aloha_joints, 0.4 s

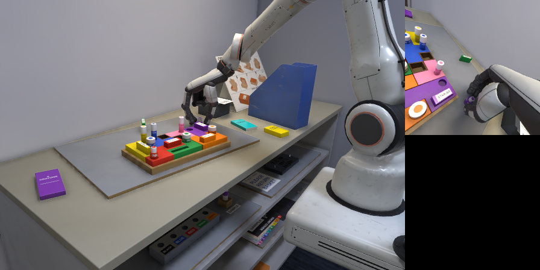R joints 22 16 111 37 35 -81, 636 -123 800, -1 1 -100, 97 25 0, 31, tips 21 41 177, 34 92 178, 9 93 178, -14 57 93, -31 56 85. Torso joints 359. Base. Camera 13 748 1158, 53 -76 -36, -81 -58 3
[0.380, 0.285, 1.933, 0.648, 0.616, -1.416, 0.22, 0.021, 0.041, 0.177, 0.034, 0.092, 0.178, 0.009, 0.093, 0.178, -0.014, 0.057, 0.093, -0.031, 0.056, 0.085, 0.359, 0.000, 0.000, 0.000]

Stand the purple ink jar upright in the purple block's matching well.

[0.376, 0.290, 1.944, 0.676, 0.593, -1.439, 0.22, 0.021, 0.041, 0.177, 0.034, 0.092, 0.178, 0.009, 0.092, 0.178, -0.014, 0.057, 0.093, -0.030, 0.056, 0.085, 0.359, 0.000, 0.000, 0.000]
